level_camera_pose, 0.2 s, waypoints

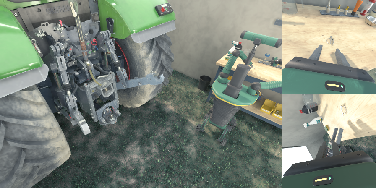R 1752 1041 2006, -46 39 79, 5 91 -42, 20. L 1684 1178 2127, 73 61 30, 40 -2 -92, 51. Base. Camera 1249, 0 63 77, 100 0 0
R938760752454539579505591458020 L921795782573561530540498408051 B500500500

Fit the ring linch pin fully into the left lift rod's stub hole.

R939760752454541579509591459020 L925794781573561531540499408051
